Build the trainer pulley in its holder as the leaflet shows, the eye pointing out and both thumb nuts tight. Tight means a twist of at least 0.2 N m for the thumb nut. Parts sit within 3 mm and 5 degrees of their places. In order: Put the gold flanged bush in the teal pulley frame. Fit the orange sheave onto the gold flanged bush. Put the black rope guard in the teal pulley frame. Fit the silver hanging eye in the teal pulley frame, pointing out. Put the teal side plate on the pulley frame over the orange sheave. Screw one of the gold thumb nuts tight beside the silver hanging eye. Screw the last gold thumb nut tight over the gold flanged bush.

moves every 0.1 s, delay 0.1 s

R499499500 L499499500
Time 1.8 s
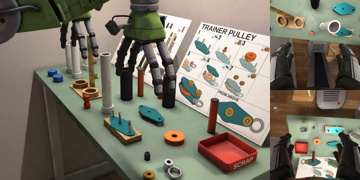C524 R509560403500600500440500580126t518426647i518574647m482574647r482426647e443519370 L460560467500600500560500420126t518574647i518426647m482426647r482574647e388517449

R499499500
Re501506501 Le500499500
L499500499
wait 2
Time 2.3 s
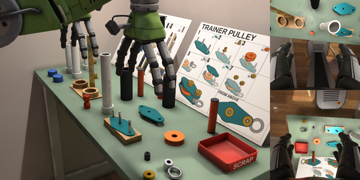C524 R509560404500600500440500580126t518426647i518574647m482574647r482426647e444520370 L460560467500600500560500420126t518574647i518426647m482426647r482574647e388517449

hold
B500501498
B503505490
B507512477
B512519461
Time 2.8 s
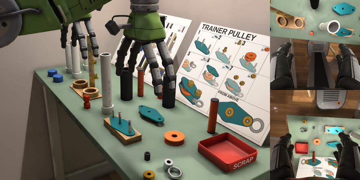C524 R509560403500600500441500581126t518426647i518574647m482574647r482426647e443520370 L460560467500600500559500419126t518574647i518426647m482426647r482574647e388517450

B516526448
B520531437
B523535429
B525536424
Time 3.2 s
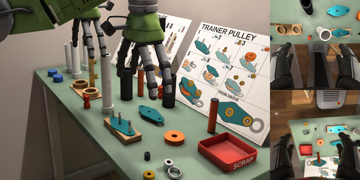C524 R508560399500600500450500587126t518426647i518574647m482574647r482426647e439520375 L467560468500600500550500413126t518574647i518426647m482426647r482574647e395517461

B525537423
B524536426
B522533431
B519529440
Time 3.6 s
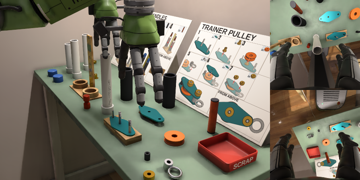C524 R506560393500600500473500596126t518426647i518574647m482574647r482426647e433520384 L483560470500600500528500404126t518574647i518426647m482426647r482574647e409517478

B515523452
B510517466
B506509481
hold
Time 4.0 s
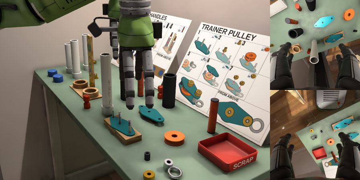C524 R504560389500600500487500599126t518426647i518574647m482574647r482426647e430520391 L492560469500600500513500401126t518574647i518426647m482426647r482574647e420517487

hold
hold
hold
hold
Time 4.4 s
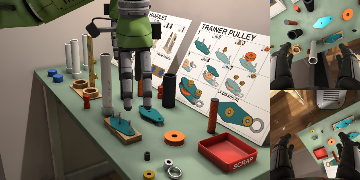C524 R504560388500600500488500599126t518426647i518574647m482574647r482426647e430520391 L493560467500600500512500401126t518574647i518426647m482426647r482574647e421517487

hold
R504496499 L499496505500494500500t500494500i500506500m500506500r500494500
R510495495e510493499 L498494510500487500500t500489500i500511500m500511500r500489500
R516504491e516496498 L497499527500480500500t500489500i500512500m500512500r500488500
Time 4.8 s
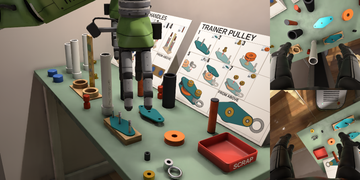C524 R504559388500600500488500599126t518426647i518574647m482574647r482426647e431520391 L493560468500600500515500401126t518572647i518428647m482428647r482572647e421517487

R519514488 L497508545500477500500t500491500i500511500m500511500r500489500
R511513487 L499517556500480500500t500493500i500511500m500511500r500489500
R501504488 L502521559500484500500t500495500i500511500m500511500r500489500
R493500492 L505525560501487500500t500495500i500511500m500511500r500489500
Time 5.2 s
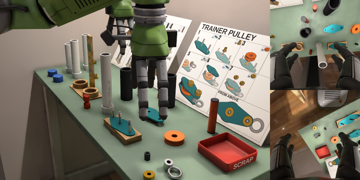C524 R511563383499600500488500599126t518426647i518574647m482574647r482426647e437520390 L492562484500600499543499409100t518559647i518443647m482443647r482557647e418519489

R492500496 L504526560501488500500t500494500i500511500m500511500r500489500
R495500498 L496527558501490499500t500492500i500511500m500511500r500489500
L487528556502491499500t500491500i500512500m500512500r500488500
L478528553502492500500t500491500i500512500m500512500r500488500
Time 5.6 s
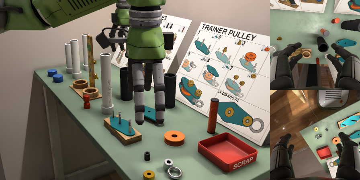C524 R509563381500600500488500599126t518426647i518574647m482574647r482426647e435520390 L494571505499600499556499417082t518553647i518455647m482455647r482546647e420523491

R499499500 L471527551501492500500t500491500i500512500m500512500r500488500
L465527548501492500500t500492500i500512500m500512500r500488500
L463527547502491500500t500490500i500512500m500512500r500488500
L462527546502490500500t500488500i500506500m500506500r500494500
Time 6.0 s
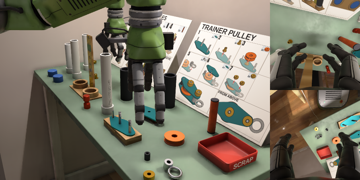C524 R509563381500600500488500599126t518426647i518574647m482574647r482426647e435520390 L482584529500600498567499426054t518540647i518470647m482470647r482530647e416526491

L462526545501489500500t500488500i500505500m500505500r500495500
L465524541501486500500t500488500
L469521535501484500500t500492498i500515496m500515496r500485496
L479515523502486500500t500498500i500501500m500501500r500499500
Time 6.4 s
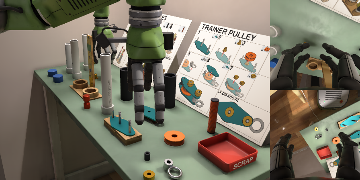C524 R509563381500600500488500599126t518426647i518574647m482574647r482426647e435520390 L467595547500600499579499438032t518525647i518478647m482478647r482522647e416529491

L488508511501489500500t500499500
L496502504501493500500
L498501501
L499500500501499501500t500499500i500499500m500499500r500501500
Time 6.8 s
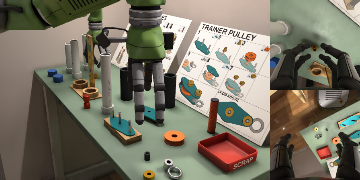C524 R509563381500600500488500599126t518426647i518574647m482574647r482426647e435520390 L461599554501600499588499452026t518522647i518480647m482480647r482520647e416530492

hold
hold
hold
hold
hold
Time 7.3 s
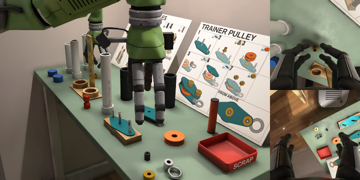C524 R509563381500600500488500599126t518426647i518574647m482574647r482426647e435520390 L461600554500600500588500453026t518521647i518479647m482479647r482521647e416530492

R498499499 L499499499
hold
hold
hold
L499508499500500499500
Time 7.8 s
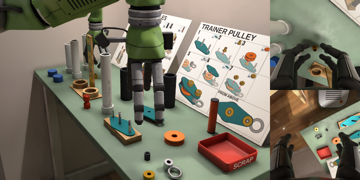C524 R509563381500600500488500599126t518426647i518574647m482574647r482426647e435520390 L461599554500600500588500453026t518521647i518479647m482479647r482521647e416530492

L499516499
L499522499
L499522500
L499518500
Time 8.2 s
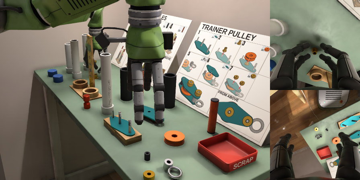C524 R509563381500600500488500599126t518426647i518574647m482574647r482426647e435520390 L461606553500600500588500453026t518521647i518479647m482479647r482521647e416531492

L499511500
hold
L499501499
hold
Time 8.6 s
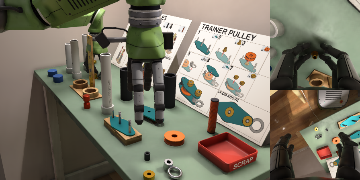C524 R509563381500600500488500599126t518426647i518574647m482574647r482426647e435520390 L461611554500600500588500453026t518521647i518479647m482479647r482521647e417532493

hold
L499500500t500497500i500503500m500503500r500497500
Lt500495500i500505500m500505500r500495500
Lt500495500i500505500m500505500r500495500
Lt500495500i500505500m500505500r500495500
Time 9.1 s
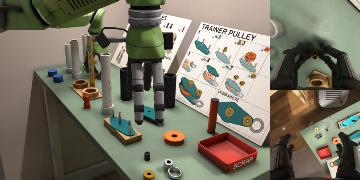C524 R509563381500600500488500599126t518426647i518574647m482574647r482426647e435520390 L461611554500600500588500453021t518518647i518481647m482481647r482519647e417532493

Lt500499499i500503499m500503499r500498499
Lt500495498i500508497m500508497r500493497
Lt500499500i500502500m500502500r500498500
L500498499t500496499i500505498m500506498r500494498
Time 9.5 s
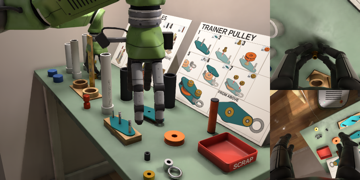C524 R509563381500600500488500599126t518426647i518574647m482574647r482426647e435520390 L461611554500600500588500453011t518514646i518487646m482486646r482514646e417532493

L502490498500501500500m500506498r500493498
L505479494i500504499m500507498
L516468484
L527463473t500499500
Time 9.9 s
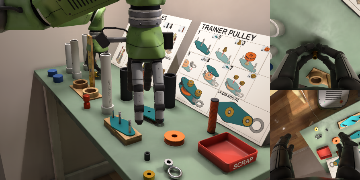C524 R509563381500600500488500599126t518426647i518574647m482574647r482426647e435520390 L462607553500600500588500452003t518510645i518492644m482487646r482514646e416532492

L535462465
L538464460
L538467456
L537470454
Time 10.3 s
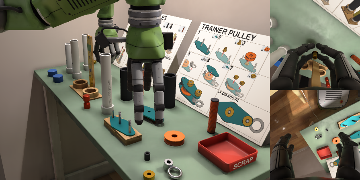C524 R509563381500600500488500599126t518426647i518574647m482574647r482426647e435520390 L476592540500600501588500452001t518509645i518493645m482487647r482514646e416529491

L536472451
L535474448
L532477446
L529481444
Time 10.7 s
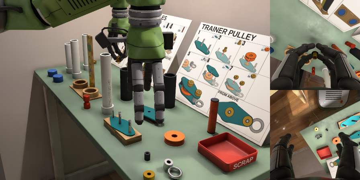C524 R509563381500600500488500599126t518426647i518574647m482574647r482426647e435520390 L491580520500600501588500452001t518509645i518493644m482487647r482514646e419527491

L526484441
L524487438
L519491436
L514495435
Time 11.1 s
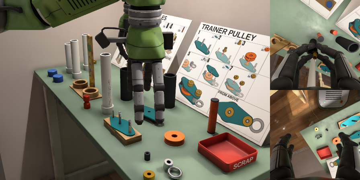C524 R509563381500600500488500599126t518426647i518574647m482574647r482426647e435520390 L502574497500600501588500452001t518509645i518493645m482487647r482514646e426525490

L508501435
L502506434
L492513436
L484519439
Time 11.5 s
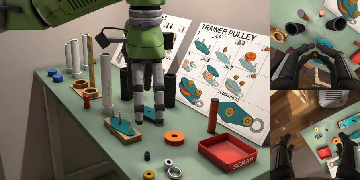C524 R509563381500600500488500599126t518426647i518574647m482574647r482426647e435520390 L507574470500600501588500452001t518509645i518493644m482487647r482514646e432526485

L477527446
L475531453
L477532466
L483529478
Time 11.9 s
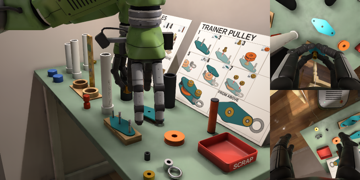C524 R509563381500600500488500599126t518426647i518574647m482574647r482426647e435520390 L499584447500600501588501452000t518509645i518493644m482487647r482514646e430530481

L489521490
L495512496
hold
hold
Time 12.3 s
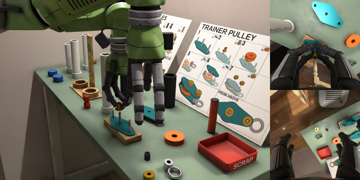C524 R509563381500600500488500599126t518426647i518574647m482574647r482426647e435520390 L494593441500600500588500452001t518509645i518493644m482487647r482514646e428532481

L499500501
L499500501
hold
hold
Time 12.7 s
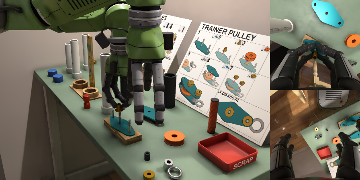C524 R509563381500600500488500599126t518426647i518574647m482574647r482426647e435520390 L494593441500600500588500452001t518509645i518493644m482487647r482514646e428532481

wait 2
L500501501501500500500
L501503502502500500500
L501504502
L500505501
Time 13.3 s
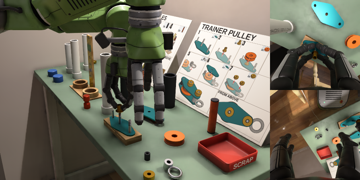C524 R509563381500600500488500599126t518426647i518574647m482574647r482426647e435520390 L495594442500600502588501452001t518509645i518493644m482487647r482514646e429532481

L498506500
L498506500
L499505501
L499505501
